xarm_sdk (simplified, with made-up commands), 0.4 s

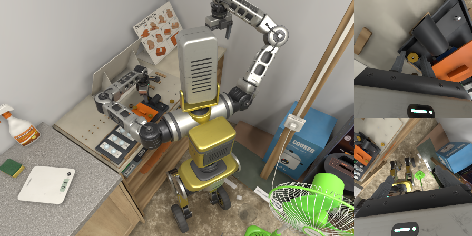R 317 -250 438, 0 0 -100, 0 -100 0, 110. L 488 111 58, 0 0 -100, -89 46 0, 40. Base. Camera -504 320 1088, 58 -23 -78, -43 -90 -6
right.set_servo_cartesian([316.5, -249.9, 438.0, -180.0, 0.0, 0.0])
right.set_gripper_position(850)
left.set_servo_cartesian([487.9, 110.7, 57.7, -179.8, -0.1, -117.3])
left.set_gripper_position(306)
base.move(0.0, 0.0, 0.0)

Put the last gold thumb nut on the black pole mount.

right.set_servo_cartesian([316.5, -249.9, 438.2, -180.0, 0.0, 0.0])
left.set_servo_cartesian([487.2, 110.0, 72.8, -179.9, -0.1, -116.8])
